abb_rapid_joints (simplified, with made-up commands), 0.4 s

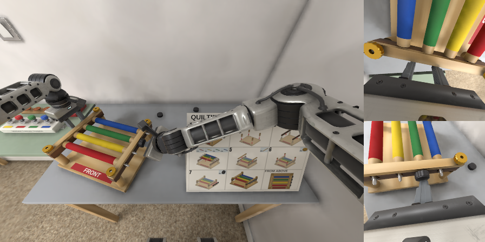R joints 81 8 -113 101 -151 42 48, 420 138 94, 42 58 -70, 91 -31 29, 0. L joints 68 53 -69 56 75 -85 -107, 524 469 104, 1 3 -100, -95 30 0, 41. Torso joints 434. Base. Head 0 45. Camera 122 0 529, 71 0 -71, 0 -100 0
T_ROB_R: MoveAbsJ [81.1,8.5,-113.2,100.5,-151.0,41.6,47.6], v10, fine, tool0;
T_ROB_R: g_MoveTo 0.0;
T_ROB_L: MoveAbsJ [67.9,52.8,-68.7,55.7,75.4,-84.6,-106.6], v10, fine, tool0;
T_ROB_L: g_MoveTo 40.7;
Set_torso [433.6];
Set_base [0.0,0.0,0.0];
Set_head [-0.1,45.0];

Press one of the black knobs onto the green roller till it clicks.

T_ROB_R: MoveAbsJ [80.2,10.1,-112.3,101.8,-153.6,40.5,47.7], v20, fine, tool0;
T_ROB_R: g_MoveTo 0.7;
T_ROB_L: MoveAbsJ [68.5,51.1,-68.4,51.9,76.6,-85.3,-109.5], v40, fine, tool0;
T_ROB_L: g_MoveTo 40.9;
Set_base [-0.1,0.0,0.0];
